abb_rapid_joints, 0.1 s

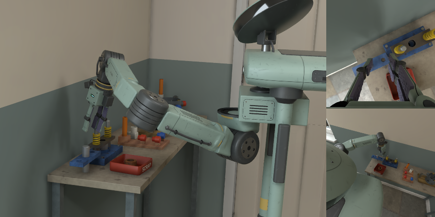R joints -46 110 70 105 77 89 -31, 726 -118 151, 29 -11 -95, -55 -83 -7, 42. Torso joints 556. Base. Camera 269 1690 600, 11 -97 -20, -99 -12 4
MoveAbsJ [-45.5,110.3,69.9,105.1,77.5,89.5,-30.8], vmax, fine, tool0;
g_MoveTo 41.6;
Set_torso [555.5];
Set_base [0.0,0.0,0.0];

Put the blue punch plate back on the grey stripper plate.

MoveAbsJ [-52.3,110.1,70.2,110.4,80.7,86.3,-44.2], vmax, fine, tool0;
Set_base [-0.1,0.2,0.0];
